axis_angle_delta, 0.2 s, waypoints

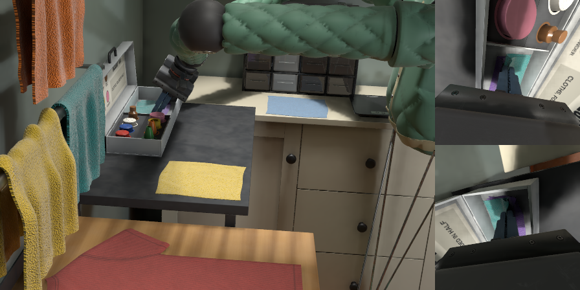R 806 -381 37, 49 1 -87, -87 -2 -49, 2. L 804 -240 38, 49 1 -87, 87 1 49, 2. Base. Camera 476 1702 708, 7 -93 -37, -100 -9 4

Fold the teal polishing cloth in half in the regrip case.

right position: -0.2 0.0 0.0; rotation: -0.03 0.99 -0.10 0.1; gripper: 0.3
left position: -0.2 0.0 -0.2; rotation: 0.21 0.98 0.05 0.1; gripper: 0.3
base: 0.0 0.0 0.0
